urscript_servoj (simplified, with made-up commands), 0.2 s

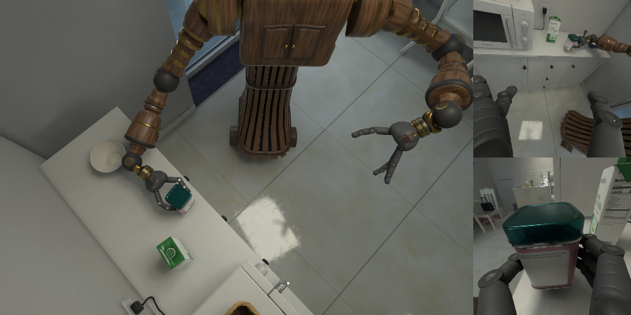R joints 15 35 53 -62 72 166, 607 -391 81, 58 79 -20, 81 -59 1, 67, tips 0 -47 145, 23 38 146, 0 38 146, -23 38 146. L joints 6 64 119 -73 64 -121, 495 252 332, 31 -78 -55, -86 -47 18, 119, tips 0 70 146, 23 -102 130, 0 -67 149, -23 -102 130. Torso joints 808. Camera 829 -158 1249, -32 -1 -95, -2 100 0
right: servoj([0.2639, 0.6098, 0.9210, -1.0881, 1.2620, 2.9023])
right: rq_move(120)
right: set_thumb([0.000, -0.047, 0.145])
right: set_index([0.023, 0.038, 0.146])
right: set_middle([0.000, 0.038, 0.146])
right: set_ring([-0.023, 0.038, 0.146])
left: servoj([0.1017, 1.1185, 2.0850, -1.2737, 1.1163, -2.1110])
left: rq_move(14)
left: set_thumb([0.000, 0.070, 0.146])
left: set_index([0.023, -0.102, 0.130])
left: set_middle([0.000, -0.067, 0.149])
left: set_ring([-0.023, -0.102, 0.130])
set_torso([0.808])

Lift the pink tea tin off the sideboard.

right: servoj([0.3351, 0.5630, 0.8882, -1.1881, 1.3994, 2.9013])
right: rq_move(150)
right: set_thumb([0.000, -0.003, 0.132])
right: set_index([0.023, 0.011, 0.140])
right: set_middle([0.000, 0.012, 0.141])
right: set_ring([-0.023, 0.013, 0.141])
left: servoj([0.1105, 0.8992, 2.0861, -1.4298, 1.1822, -2.1472])
left: rq_move(4)
left: set_thumb([0.000, 0.073, 0.145])
left: set_index([0.023, -0.103, 0.128])
left: set_middle([0.000, -0.071, 0.147])
left: set_ring([-0.023, -0.103, 0.128])
